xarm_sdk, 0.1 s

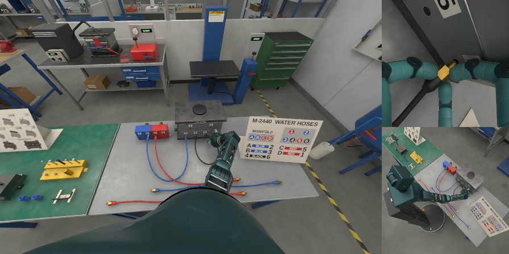R 659 -37 51, 71 14 -69, 55 -72 43, 18, tips 0 -19 136, 13 7 136, -15 9 136. Base. Camera 101 16 819, 61 14 -78, 22 -98 0
arm.set_servo_cartesian([658.9, -37.2, 51.3, 148.0, -36.1, 57.4])
arm.set_gripper_position(102)
arm.move_thumb(0.0, -19.4, 136.2)
arm.move_index(12.7, 7.3, 135.9)
arm.move_middle(-15.0, 8.7, 136.2)
base.move(0.0, 0.0, 0.0)

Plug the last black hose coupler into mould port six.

arm.set_servo_cartesian([661.8, -36.6, 52.2, 148.3, -35.7, 57.2])
arm.set_gripper_position(16)
arm.move_thumb(0.0, -11.0, 130.8)
arm.move_index(8.6, 3.0, 132.0)
arm.move_middle(-4.0, -3.3, 125.2)
base.move(0.2, 0.0, 0.0)
